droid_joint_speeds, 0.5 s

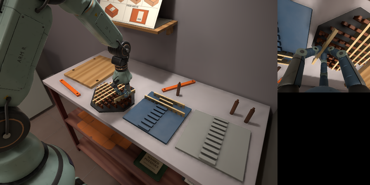R joints 0 27 110 0 36 -77, 453 -3 921, 0 0 -100, 23 97 0, 4, tips 0 -14 147, 5 5 146, -7 5 145. Torso joints 292. Camera -14 -469 1455, 61 48 -63, 60 -80 -3

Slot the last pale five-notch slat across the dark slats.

[-0.07, -0.01, 0.04, -0.02, -0.02, -0.13, 1.00, 0.000, 0.000, 0.000, 0.000, 0.000, 0.000, 0.000, 0.000, 0.000, 0.000]
